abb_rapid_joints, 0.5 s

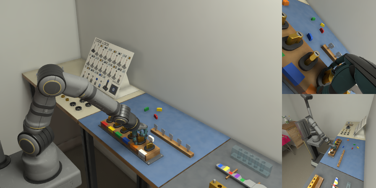R joints 60 15 38 123 32 12 -57, 468 -126 48, 1 -2 -100, 100 2 1, 31, tips 12 11 104, 13 70 106, 5 38 52. Torso joints 513. Base. Camera -201 -900 823, 58 67 -47, 76 -65 1
MoveAbsJ [60.4,15.2,38.3,123.5,31.9,11.6,-57.0], vmax, fine, tool0;
g_MoveTo 30.6;
Set_thumb [11.8,11.0,104.3];
Set_index [12.9,70.4,105.5];
Set_middle [5.1,37.9,52.3];
Set_torso [513.2];
Set_base [0.0,0.0,0.0];

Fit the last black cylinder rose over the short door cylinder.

MoveAbsJ [62.3,15.7,40.0,123.7,33.2,11.1,-58.7], vmax, fine, tool0;
g_MoveTo 36.0;
Set_thumb [12.0,7.9,104.4];
Set_index [12.0,74.2,105.5];
Set_middle [5.1,37.9,52.2];
Set_base [0.1,0.0,0.0];
